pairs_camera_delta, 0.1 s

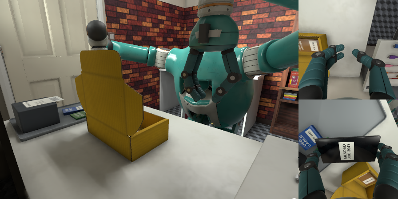R -181 -25 663, 3 95 31, 99 -7 11, 126, tips 0 -78 143, 12 77 144, -12 77 144. L 122 -11 343, 2 96 29, 72 18 -67, 19, tips 0 19 145, 12 -18 146, -12 -18 147. Base. Camera 252, -2 -96 -30

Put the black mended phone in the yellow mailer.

R: position x=+28 y=+11 z=-49 rotation rx=-0.3 ry=+13.8 rz=+4.5 grip=-2 thumb thumb_x=+0 thumb_y=+24 thumb_z=+7 index index_x=+0 index_y=-20 index_z=+6 middle middle_x=+0 middle_y=-21 middle_z=+6 | L: position x=+0 y=+0 z=+0 rotation rx=+0.0 ry=+0.0 rz=+0.1 grip=-1 thumb thumb_x=+0 thumb_y=+0 thumb_z=+0 index index_x=+0 index_y=+0 index_z=+0 middle middle_x=+0 middle_y=+0 middle_z=+0 | base forward=+0 left=+0 turn_left=+0.0
